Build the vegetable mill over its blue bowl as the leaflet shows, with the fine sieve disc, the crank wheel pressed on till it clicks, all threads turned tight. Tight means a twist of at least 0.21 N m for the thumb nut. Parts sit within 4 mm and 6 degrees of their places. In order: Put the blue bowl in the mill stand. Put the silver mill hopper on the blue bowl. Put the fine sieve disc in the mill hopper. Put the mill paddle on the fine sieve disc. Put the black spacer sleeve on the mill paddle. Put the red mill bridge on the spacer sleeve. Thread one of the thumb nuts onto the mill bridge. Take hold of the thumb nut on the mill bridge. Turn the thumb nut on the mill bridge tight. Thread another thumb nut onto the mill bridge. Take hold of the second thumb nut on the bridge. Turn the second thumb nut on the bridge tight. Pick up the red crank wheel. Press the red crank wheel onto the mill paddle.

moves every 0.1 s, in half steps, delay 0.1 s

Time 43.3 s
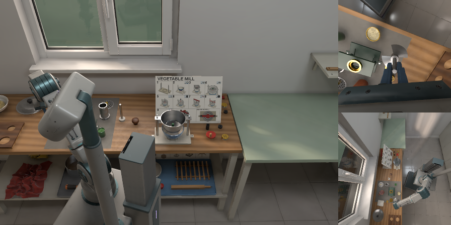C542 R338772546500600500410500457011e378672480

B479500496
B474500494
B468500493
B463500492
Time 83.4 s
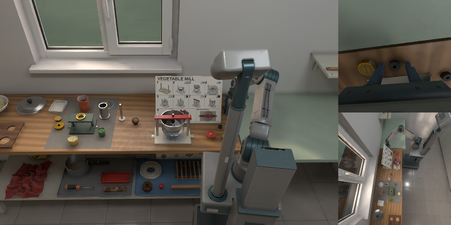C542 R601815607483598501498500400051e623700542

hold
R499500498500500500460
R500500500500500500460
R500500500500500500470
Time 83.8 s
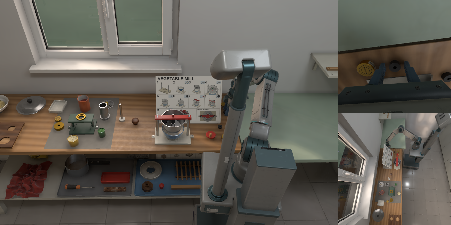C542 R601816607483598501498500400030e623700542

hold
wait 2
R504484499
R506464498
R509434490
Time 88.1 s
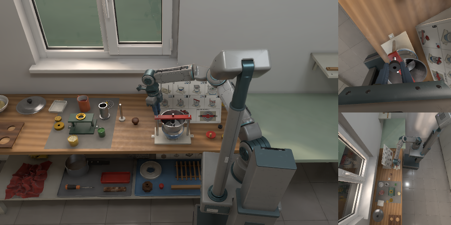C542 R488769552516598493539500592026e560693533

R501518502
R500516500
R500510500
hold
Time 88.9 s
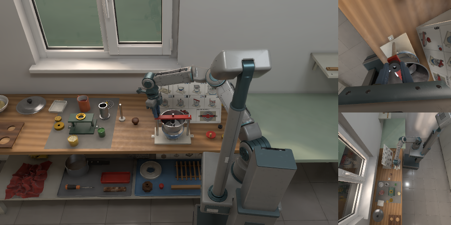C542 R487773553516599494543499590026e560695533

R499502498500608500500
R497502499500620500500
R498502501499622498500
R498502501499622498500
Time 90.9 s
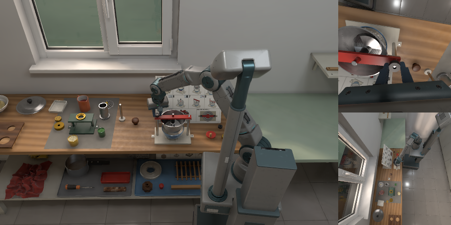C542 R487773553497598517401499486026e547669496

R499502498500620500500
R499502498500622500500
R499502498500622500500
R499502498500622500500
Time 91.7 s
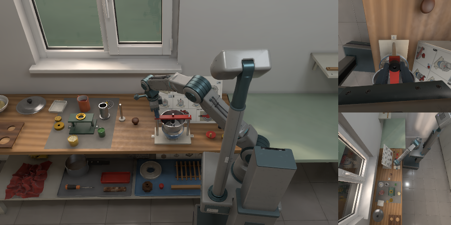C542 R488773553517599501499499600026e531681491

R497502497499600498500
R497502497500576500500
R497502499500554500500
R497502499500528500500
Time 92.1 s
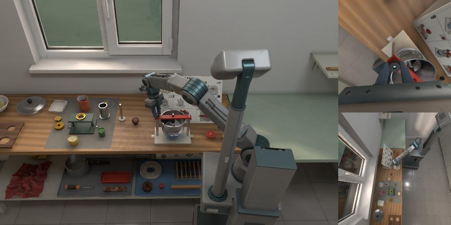C542 R488773553514599490563499577026e529685492

hold
hold
R497502499500500500512
hold
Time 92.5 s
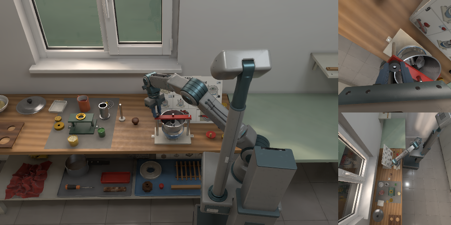C542 R488773553513599488573499568026e529685493

R497502499498498501500
hold
R502500499500494500500
R500500500501474502500
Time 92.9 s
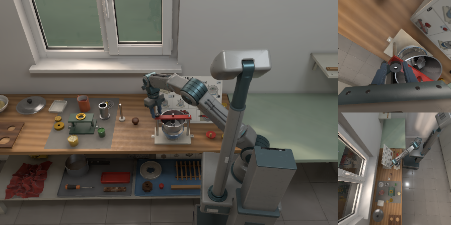C542 R487774552512598488573499569038e529685493

R500500500501448502500
R503500501501416502500
R503500501501394504500
R500498500501384504500
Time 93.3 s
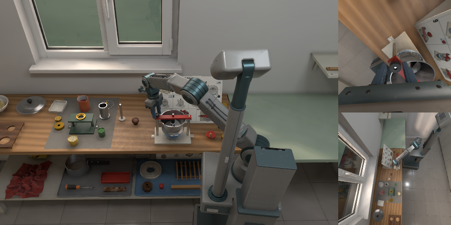C542 R487774553515599493546499589038e530684492

R501498502501382504500
R501500502499380504500
R501500502497380503500
R501498502497380503500
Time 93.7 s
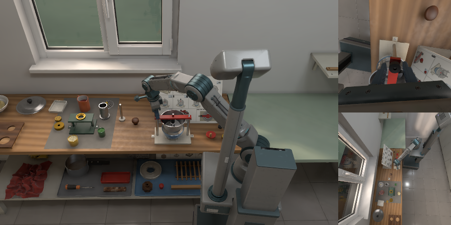C542 R487774553513599506466499594038e534678492

R498500501499382503500
R500500500497382503500
R500500500496380501500
R501498502496380501500
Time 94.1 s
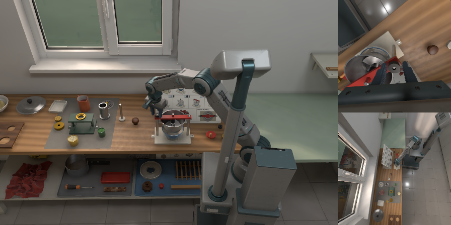C542 R487774553504599511407500538038e542673495

R500500500496380501500
R500500500496382501500
R500500500497382499500
R500498500497380499500e527504535
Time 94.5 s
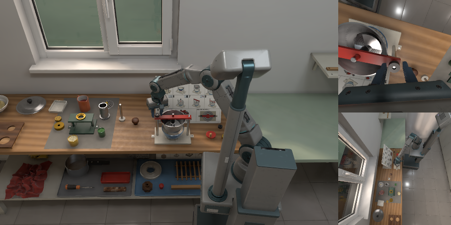C542 R487774553495600508410499456038e550671503

R499498498497380499500
R499500498499380498500
R502502499499380498500
R502500499499380498500
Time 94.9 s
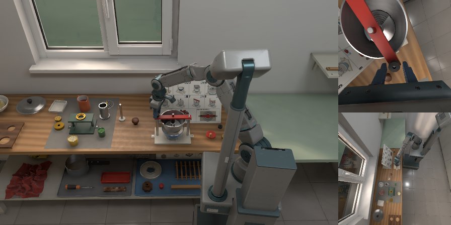C542 R487774553493600502473500404038e555672510

R502500499501382497500
R502500499501382497500
R500500500502380499500
R501500502502380499500
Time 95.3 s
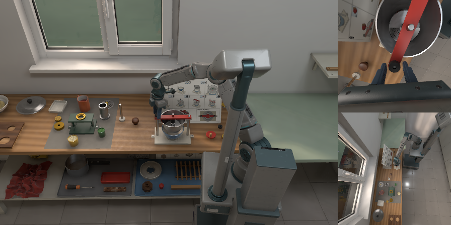C542 R487774553496600497553500415038e559676518

R500500500504380499500
R500500500504382501500
R502502499503382501500
R502500499503380501500
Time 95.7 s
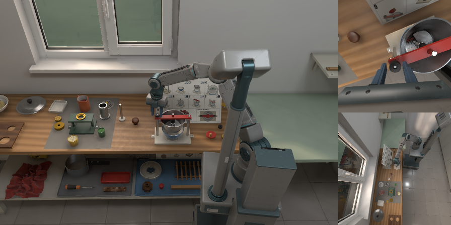C542 R487774553500600497599500483038e561681523

R502500499503382501500
R500500500503390503500
R501500502503402503500
R501500502501424502500
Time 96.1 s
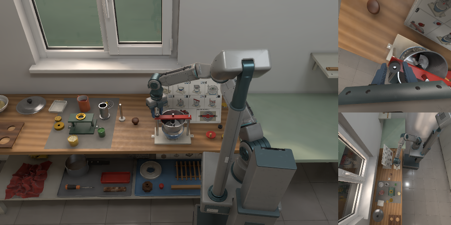C542 R487774553501600499580500560038e565684528

R500500500501448502462
R500500500500474500500
R499500498500490500500
hold
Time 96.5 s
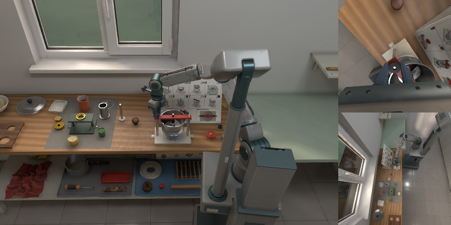C542 R487774553500600500550500587027e566686531

hold
hold
R502498499500526500500
R502498499500556500500
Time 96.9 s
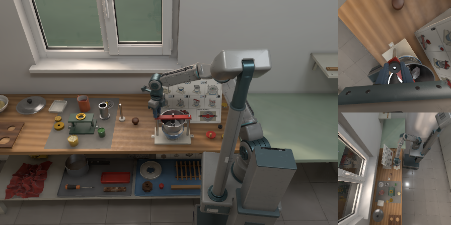C542 R487774553500600500550500587027e566686531

R502500499500588500500
R502500499500608500500
R502500499499618498500
R502500499499620498500
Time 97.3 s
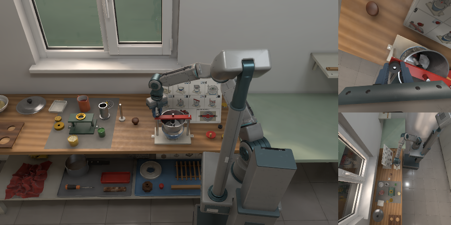C542 R487774553500600500592500540027e564683527

R499500498499620498500
R499500498499620498500
R499500498499620498500
R499500498499620498500
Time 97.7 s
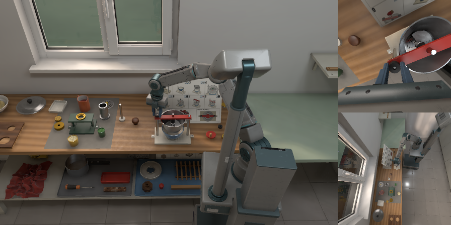C542 R487774553499600500591500458027e560679521

R499500498499620498500
R497500499499620498500
R497500499499620498500
R497500497499620498500
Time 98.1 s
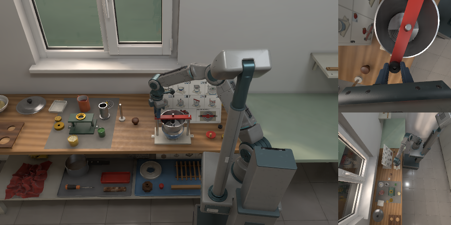C542 R487774553500600500529501404027e556676515

R497500499497620499500
R496500499497620499500
R496500499498620501500
R496500499500620500500
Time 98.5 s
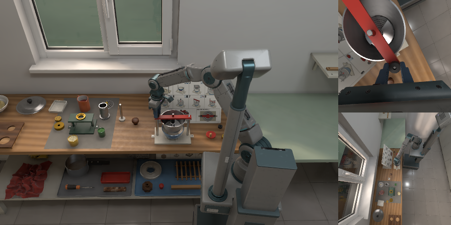C542 R488774553501600500448500415027e552675510

R496500499500620500500
R496500499500620500500
R496500501500620500500
R496500501500620500500
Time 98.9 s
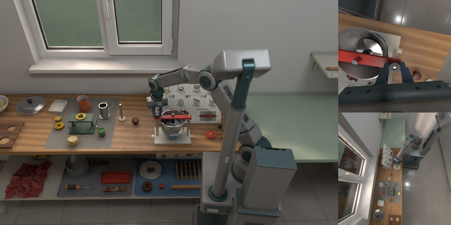C542 R487774553500600500402500482027e547674504

R496500501500620500500
R496500501500620500500
R496500501499620498500
R497500503499620498500
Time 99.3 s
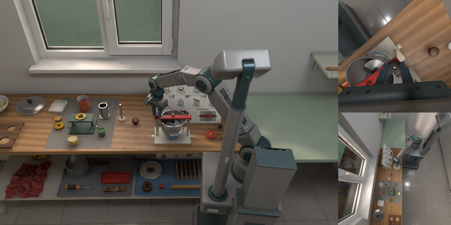C542 R487774553499600500421500561027e543674499

R499500503499620498500
R499500503499622498500
R498500501499622498500
R500498500499618498500
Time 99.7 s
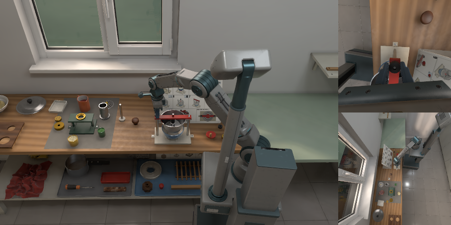C542 R487774553500600500494500600027e538675494

R500498500499610498500
R500498500499598498500
R500500500500576500500
R501500497500554500500e479512476
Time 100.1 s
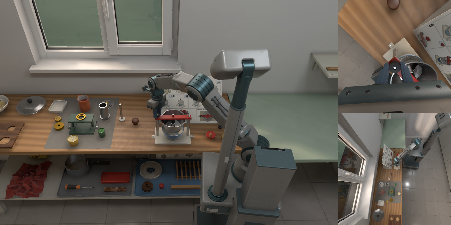C542 R487774553500600500563500578027e534677489

R499498498500528500500
hold
hold
hold
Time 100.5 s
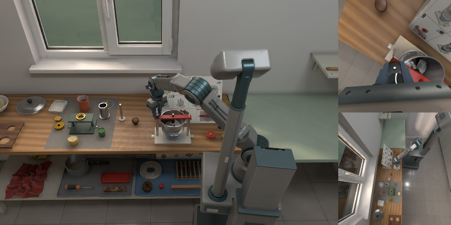C542 R487774553500600500576500565027e531678486

hold
R502498499500500500511
hold
hold
R500500500
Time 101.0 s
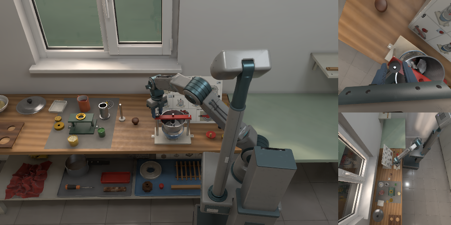C542 R487774553500600500576500565038e531678486

R500502500500486500500
R500500500500462500500
R501500502500432500500
R501500502500404500500
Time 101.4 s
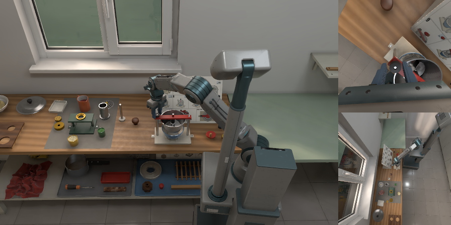C542 R487774553500600500564500577038e532678486

R500500500500388500500
R500498500501382502500
R499498503501382502500
R500500500500382500500
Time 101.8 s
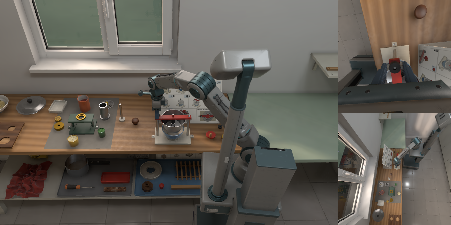C542 R487774553500600500491500600038e536676491

R500500500500382500500
R499500498500382500500
R500500500499382503500
R498500501498382501500
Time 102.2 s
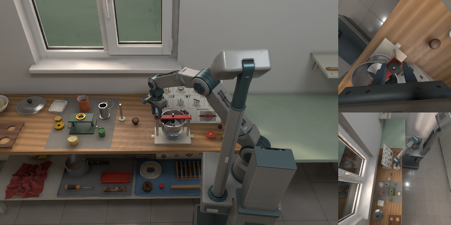C542 R487774553500600500421500561038e541675497

R500498500500382500500
R501500497500382500500
R501500497501382502500
R502500499501382502500e518500521
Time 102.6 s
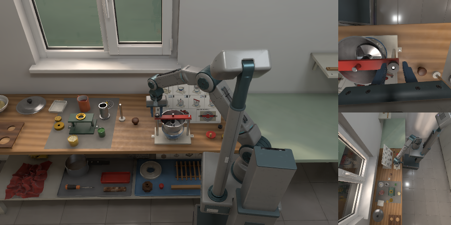C542 R487774553500600500402500482038e545674502

R502500499500382500500
R502500499500382500500
R501500502498382501500
R503500501500382500500
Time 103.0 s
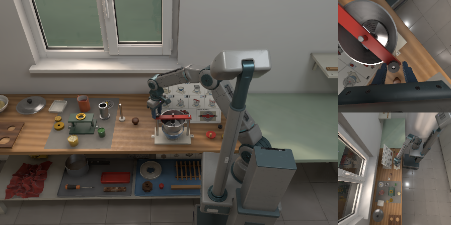C542 R487774553500600500447500415038e549674507

R502500499500382500500
R501500497501382502500
R500500500501382502500
R501500502500382500500
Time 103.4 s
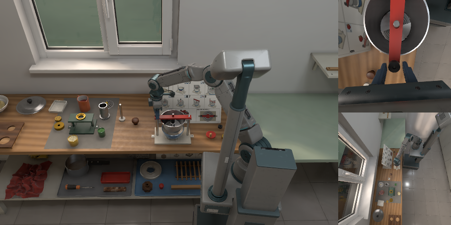C542 R487774553500600500526500404038e554675512

R500500500500382500500
R501500502500382500500
R502498499501382502500
R502500499500382500500
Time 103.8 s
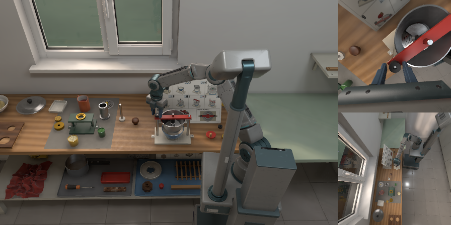C542 R487774553500600500589500455038e558678518

R500500500498382501500
R501500502498382501500
R501500502501388502500
R500500500501396502500
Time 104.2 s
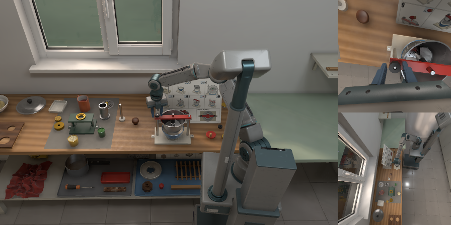C542 R487774553500600500594500535038e562681524

R499500498500414500500
R500500500500436500500
R500500500500460500462
hold
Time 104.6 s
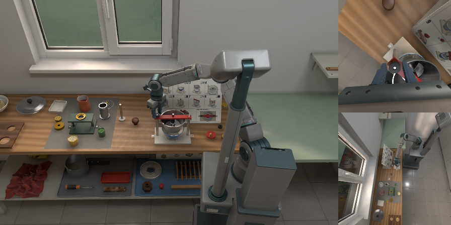C542 R487774553500600501562499579033e565684528

hold
hold
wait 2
R500500500500526500500
R500500500500554500500
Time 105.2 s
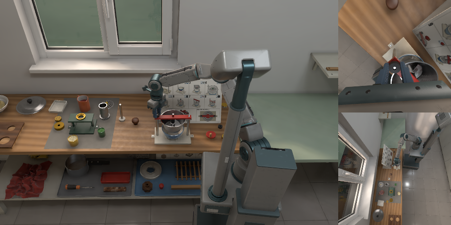C542 R487774553500600500558499581027e565685529

R500500500500584500500
R500500500500604500500
R499500498500616500500
R499500498500620500500
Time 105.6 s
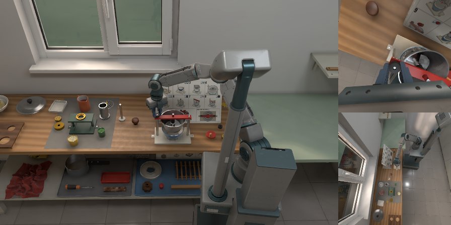C542 R487774553500600500591500541026e563682525

R499500498499620498500
R499500498499620498500
R499500498499618498500
R499500498499618498500
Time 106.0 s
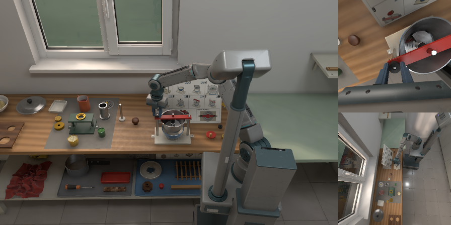C542 R487774553500600500591500459026e559678519

R497500497499618498500
R497500497499620498500
R497500497499620498500
R497500497500618500500
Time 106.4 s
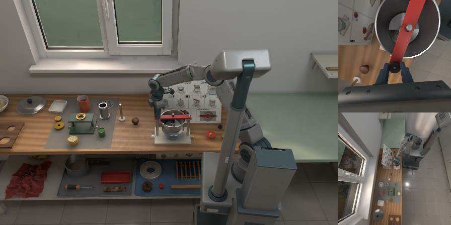C542 R488774553500600500531500405026e555676514

R495500498500618500500
R495500498500618500500
R496500499500618500500
R496500499500620500500
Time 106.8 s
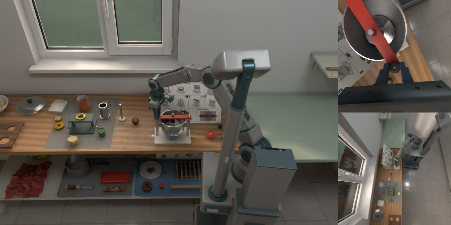C542 R488774553500600500451500413026e550675508

R494500500500620500500
R494500500500618500500
R494500500500618500500
R494500502500618500500
